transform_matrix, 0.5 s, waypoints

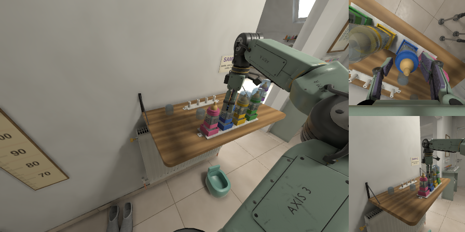R 777 -84 135, -1 0 -100, -96 29 1, 68. Base. Camera 240 26 406, 79 24 -57, 29 -96 0
matrix: -0.292 -0.956 -0.008 0.777 -0.956 0.292 -0.003 -0.084 0.006 0.007 -1.000 0.135; gripper: 0.068
base: 0.000 0.000 0.000

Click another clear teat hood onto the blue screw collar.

matrix: -0.312 -0.950 -0.002 0.778 -0.950 0.312 0.008 -0.084 -0.007 0.004 -1.000 0.154; gripper: 0.072
